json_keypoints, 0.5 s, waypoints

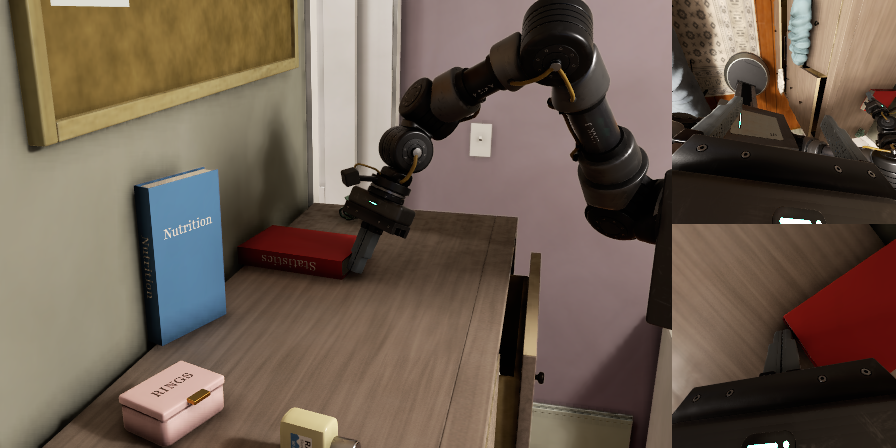R 455 -547 20, 41 -16 -90, -6 -99 15, 0. L 367 67 349, 3 -27 -96, 21 -94 27, 110. Camera 1321 199 458, -70 -64 -31, -67 74 -1
{"right": {"points": [406.1, -527.5, 128.2, 455.8, -536.7, 18.9, 454.6, -556.5, 21.9]}, "left": {"points": [362.9, 99.5, 464.3, 380.2, 5.9, 366.5, 352.9, 127.9, 331.2]}}

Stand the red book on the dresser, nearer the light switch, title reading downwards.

{"right": {"points": [410.2, -534.6, 128.3, 460.2, -541.9, 18.7, 458.8, -566.6, 22.6]}, "left": {"points": [363.3, 101.4, 464.5, 380.6, 7.7, 366.8, 353.1, 129.7, 331.4]}}
